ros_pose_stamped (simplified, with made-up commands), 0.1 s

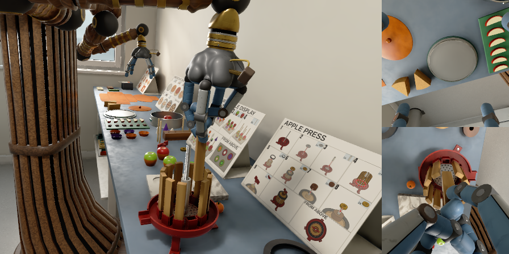R 557 -666 306, -5 2 -100, -91 41 6, 0, tips 0 34 120, 17 -2 180, -2 17 179, 18 0 148. L 216 600 287, 0 0 -100, 71 -71 0, 195, tips 0 110 179, 110 0 179, 0 -110 179, -110 0 179. Base. Camera 495 -1229 479, 5 96 -28, 100 -2 9
right_pose: {position: {x: 0.5572, y: -0.6655, z: 0.3059}, orientation: {x: 0.545, y: -0.838, z: -0.023, w: 0.018}}
right_gripper: {position: 0.0000}
right_thumb: {thumb_x: 0.0000, thumb_y: 0.0344, thumb_z: 0.1205}
right_index: {index_x: 0.0174, index_y: -0.0016, index_z: 0.1797}
right_middle: {middle_x: -0.0017, middle_y: 0.0167, middle_z: 0.1794}
right_ring: {ring_x: 0.0178, ring_y: 0.0001, ring_z: 0.1477}
left_pose: {position: {x: 0.2160, y: 0.5997, z: 0.2874}, orientation: {x: 0.924, y: 0.382, z: 0.002, w: 0.001}}
left_gripper: {position: 0.1954}
left_thumb: {thumb_x: 0.0000, thumb_y: 0.1098, thumb_z: 0.1788}
left_index: {index_x: 0.1098, index_y: 0.0000, index_z: 0.1788}
left_middle: {middle_x: 0.0000, middle_y: -0.1098, middle_z: 0.1788}
left_ring: {ring_x: -0.1098, ring_y: 0.0000, ring_z: 0.1788}
base: {forward: 0.0000, left: 0.0000, turn_left: 0.000}

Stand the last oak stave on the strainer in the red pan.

right_pose: {position: {x: 0.5571, y: -0.6643, z: 0.2873}, orientation: {x: 0.553, y: -0.832, z: -0.025, w: 0.035}}
right_thumb: {thumb_x: 0.0000, thumb_y: 0.0342, thumb_z: 0.1212}
right_index: {index_x: 0.0065, index_y: 0.0063, index_z: 0.1740}
right_middle: {middle_x: 0.0060, middle_y: 0.0061, middle_z: 0.1738}
right_ring: {ring_x: 0.0184, ring_y: 0.0002, ring_z: 0.1463}
left_pose: {position: {x: 0.2165, y: 0.5999, z: 0.2872}, orientation: {x: 0.924, y: 0.382, z: 0.001, w: 0.001}}
base: {forward: 0.0000, left: -0.0001, turn_left: 0.000}
